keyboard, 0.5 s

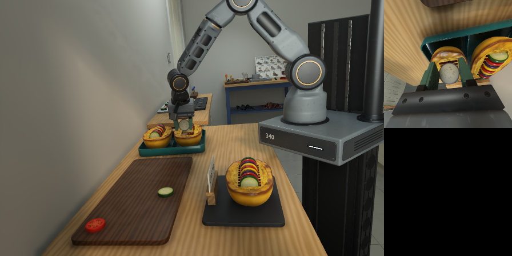R -60 285 1072, 0 96 27, -100 -1 6, 43. Base. Camera 1253, -3 27 96, 100 10 0

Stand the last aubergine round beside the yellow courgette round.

> d7 f16 w48 i8 x2
